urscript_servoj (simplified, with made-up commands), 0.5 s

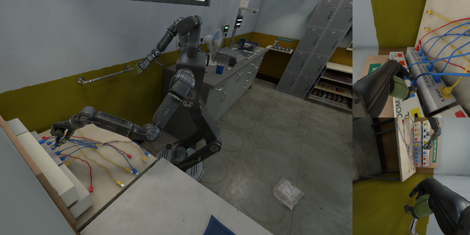R joints -25 134 3 131 -57 -10 109, 445 -217 248, 68 -7 -73, 9 100 -1, 13, tips 15 27 125, 15 67 125, 6 44 74, -10 40 66, -22 39 59. L joints 28 40 5 82 33 -60 -55, 591 541 162, 34 59 -73, -87 49 0, 2, tips 14 -35 124, 16 -58 125, 7 -45 63, -10 -43 55, -22 -42 51. Torso joints 427. Base. Camera 11 1014 763, 5 -80 -59, -99 -13 9
right: servoj([-0.4404, 2.3426, 0.0500, 2.2949, -0.9873, -0.1673, 1.9002])
right: rq_move(220)
right: set_thumb([0.015, 0.027, 0.125])
right: set_index([0.015, 0.067, 0.125])
right: set_middle([0.006, 0.044, 0.074])
right: set_ring([-0.010, 0.040, 0.066])
right: set_little([-0.022, 0.039, 0.059])
left: servoj([0.4856, 0.7003, 0.0907, 1.4233, 0.5760, -1.0425, -0.9561])
left: rq_move(250)
left: set_thumb([0.014, -0.035, 0.124])
left: set_index([0.016, -0.058, 0.125])
left: set_middle([0.007, -0.045, 0.063])
left: set_ring([-0.010, -0.043, 0.055])
left: set_little([-0.022, -0.042, 0.051])
set_torso([0.427])
set_base([0.000, 0.000, 0.0000])

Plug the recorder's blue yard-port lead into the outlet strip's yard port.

right: rq_move(221)
right: set_thumb([0.015, 0.028, 0.124])
right: set_middle([0.006, 0.043, 0.074])
right: set_little([-0.021, 0.039, 0.060])
left: servoj([0.4862, 0.7007, 0.0906, 1.4206, 0.5799, -1.0409, -0.9589])
left: rq_move(255)
left: set_thumb([0.018, -0.049, 0.119])
left: set_index([0.018, -0.045, 0.120])
left: set_middle([0.007, -0.046, 0.063])
left: set_ring([-0.010, -0.044, 0.055])
left: set_little([-0.022, -0.042, 0.050])
set_base([0.000, 0.000, 0.0004])
